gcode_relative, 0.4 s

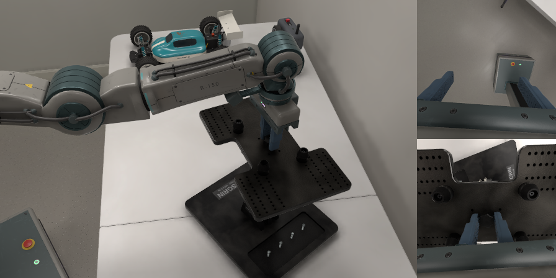R 747 -599 1051, 1 -1 -100, 20 98 -1, 26. L 451 378 1186, 0 0 -100, 0 -100 0, 110. Camera 300 -1018 1691, 39 56 -73, 81 -58 -1

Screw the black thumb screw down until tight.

T1 G91 G1 X-0.9 Y0.5 Z-0.2 A0.5 B-0.2 C-47.7 S23.4
